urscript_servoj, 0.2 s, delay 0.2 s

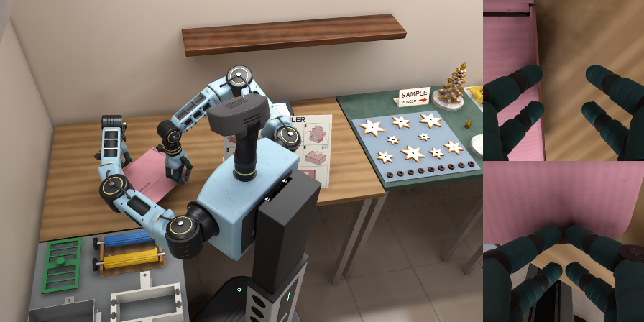R joints 110 23 -116 106 -68 71 -19, 388 -52 106, -14 -1 -99, 5 -100 0, 3, tips 19 -10 131, 19 10 131, -19 9 131, -19 -9 131. L joints 82 6 -78 49 -110 87 45, 626 54 113, 16 1 -99, 99 5 16, 34, tips 18 26 131, 19 -25 131, -19 -25 131, -19 25 131. Torso joints 714. Base. Camera -423 657 1351, 41 -54 -73, -78 -62 3
servoj([1.9259, 0.3978, -2.0280, 1.8517, -1.1853, 1.2362, -0.3351]) # right
rq_move(247) # right
set_thumb([0.019, -0.010, 0.131]) # right
set_index([0.019, 0.010, 0.131]) # right
set_middle([-0.019, 0.009, 0.131]) # right
set_ring([-0.019, -0.009, 0.131]) # right
servoj([1.4365, 0.1026, -1.3596, 0.8593, -1.9156, 1.5177, 0.7860]) # left
rq_move(177) # left
set_thumb([0.018, 0.026, 0.131]) # left
set_index([0.019, -0.025, 0.131]) # left
set_middle([-0.019, -0.025, 0.131]) # left
set_ring([-0.019, 0.025, 0.131]) # left
set_torso([0.714])
set_base([0.000, 0.000, 0.0000])

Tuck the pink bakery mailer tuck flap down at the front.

servoj([1.9243, 0.3969, -2.0279, 1.8504, -1.1850, 1.2356, -0.3356]) # right
rq_move(248) # right
set_thumb([0.019, -0.010, 0.132]) # right
servoj([1.4304, 0.0952, -1.3652, 0.8629, -1.9270, 1.5053, 0.7990]) # left
rq_move(175) # left
set_middle([-0.019, -0.026, 0.131]) # left
set_base([0.000, 0.000, 0.0003])
